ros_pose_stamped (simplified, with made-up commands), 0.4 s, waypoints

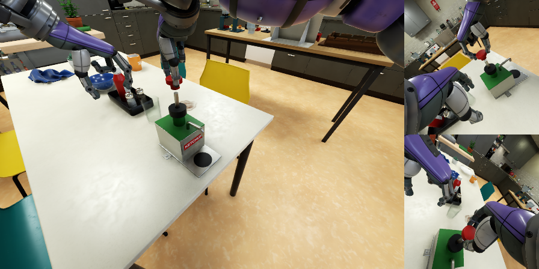R 586 72 248, 0 0 -100, 94 34 0, 34, tips 15 22 124, 24 70 126, 7 71 125, -10 43 56. L 564 223 230, 1 0 -100, -70 71 -1, 60, tips 16 -9 125, 24 -84 125, 7 -84 125, -10 -40 66. Base. Head 0 43. Camera 213 1 402, 73 0 -68, 0 -100 0
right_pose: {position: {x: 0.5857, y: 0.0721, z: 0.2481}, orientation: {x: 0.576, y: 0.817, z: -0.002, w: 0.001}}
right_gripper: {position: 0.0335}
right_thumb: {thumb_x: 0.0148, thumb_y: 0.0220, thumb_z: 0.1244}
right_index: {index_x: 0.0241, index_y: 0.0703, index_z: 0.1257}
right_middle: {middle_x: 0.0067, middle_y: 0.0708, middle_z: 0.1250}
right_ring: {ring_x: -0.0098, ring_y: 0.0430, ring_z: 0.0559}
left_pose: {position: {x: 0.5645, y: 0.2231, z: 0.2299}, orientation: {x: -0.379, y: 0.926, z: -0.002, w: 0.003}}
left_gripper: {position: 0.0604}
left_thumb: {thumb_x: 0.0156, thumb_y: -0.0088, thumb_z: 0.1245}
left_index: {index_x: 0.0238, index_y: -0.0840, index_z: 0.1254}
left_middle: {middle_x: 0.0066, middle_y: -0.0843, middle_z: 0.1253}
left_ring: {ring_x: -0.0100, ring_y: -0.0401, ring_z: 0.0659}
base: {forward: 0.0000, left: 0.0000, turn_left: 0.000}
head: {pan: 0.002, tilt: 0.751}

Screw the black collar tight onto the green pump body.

right_pose: {position: {x: 0.5858, y: 0.0722, z: 0.2441}, orientation: {x: 0.576, y: 0.818, z: 0.000, w: 0.001}}
right_gripper: {position: 0.0188}
right_thumb: {thumb_x: 0.0168, thumb_y: 0.0400, thumb_z: 0.1204}
right_index: {index_x: 0.0226, index_y: 0.0622, index_z: 0.1234}
right_middle: {middle_x: 0.0057, middle_y: 0.0628, middle_z: 0.1230}
right_ring: {ring_x: -0.0098, ring_y: 0.0431, ring_z: 0.0560}
left_pose: {position: {x: 0.5580, y: 0.2705, z: 0.2187}, orientation: {x: -0.455, y: 0.890, z: 0.001, w: 0.005}}
left_gripper: {position: 0.0609}
left_thumb: {thumb_x: 0.0157, thumb_y: -0.0085, thumb_z: 0.1245}
left_index: {index_x: 0.0238, index_y: -0.0845, index_z: 0.1254}
left_middle: {middle_x: 0.0066, middle_y: -0.0845, middle_z: 0.1254}
left_ring: {ring_x: -0.0100, ring_y: -0.0402, ring_z: 0.0655}
